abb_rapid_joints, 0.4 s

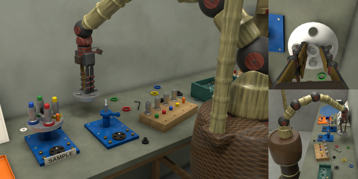R joints -32 42 21 63 0 54 -76, 650 395 136, 0 0 -100, 95 31 0, 32. Torso joints 268. Base. Camera -548 717 618, 84 -40 -37, -43 -90 1
MoveAbsJ [-32.4,41.9,21.4,62.9,0.1,53.5,-75.9], vmax, fine, tool0;
g_MoveTo 32.2;
Set_torso [267.7];
Set_base [0.0,0.0,0.0];

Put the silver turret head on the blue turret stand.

MoveAbsJ [-33.3,35.1,22.0,68.0,0.0,54.5,-57.3], vmax, fine, tool0;
g_MoveTo 1.2;
